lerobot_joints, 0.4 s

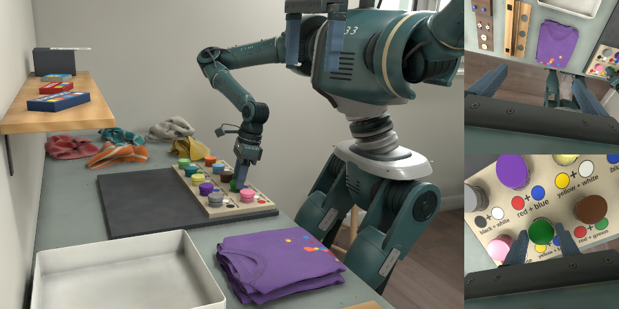R joints 77 40 -120 132 -136 75 -64, 299 -149 778, 21 -5 -98, -20 -98 0, 47. L joints -14 128 34 109 130 -91 36, 367 303 1162, 0 0 -100, 0 -100 0, 110. Torso joints 385. Base. Camera 739 903 1213, -35 -89 -30, -93 36 2
{"right_j1.pos": 77.3, "right_j2.pos": 40.1, "right_j3.pos": -119.9, "right_j4.pos": 131.5, "right_j5.pos": -136.0, "right_j6.pos": 75.0, "right_j7.pos": -64.4, "right_grip.pos": 42, "left_j1.pos": -13.9, "left_j2.pos": 128.4, "left_j3.pos": 34.0, "left_j4.pos": 108.8, "left_j5.pos": 130.0, "left_j6.pos": -91.1, "left_j7.pos": 35.6, "left_grip.pos": 100, "t1.pos": 384.5, "forward.pos": 0.0, "left.pos": 0.0, "turn_left.pos": 0.0}

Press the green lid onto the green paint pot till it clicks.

{"right_j1.pos": 82.8, "right_j2.pos": 41.7, "right_j3.pos": -116.1, "right_j4.pos": 133.5, "right_j5.pos": -128.1, "right_j6.pos": 76.6, "right_j7.pos": -67.6, "right_grip.pos": 87, "left_j1.pos": -13.9, "left_j2.pos": 128.3, "left_j3.pos": 34.0, "left_j4.pos": 108.9, "left_j5.pos": 130.0, "left_j6.pos": -91.0, "left_j7.pos": 35.7, "left_grip.pos": 100, "t1.pos": 384.8, "forward.pos": 0.1, "left.pos": 0.0, "turn_left.pos": 0.0}
